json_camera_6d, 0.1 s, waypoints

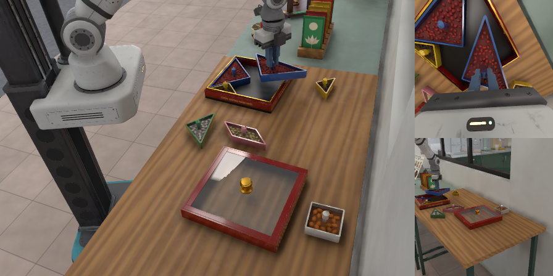R 215 -252 1212, 10 74 66, 86 -40 31, 14. Camera 741, -9 -74 -66
{"arm": {"position": [0.215, -0.252, 1.212], "rotation": [-0.498, -0.539, 0.679, 0.861, -0.400, 0.314], "gripper": 0.014}}

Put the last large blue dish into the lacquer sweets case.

{"arm": {"position": [0.184, -0.292, 1.257], "rotation": [-0.676, -0.441, 0.590, 0.729, -0.514, 0.452], "gripper": 0.000}}
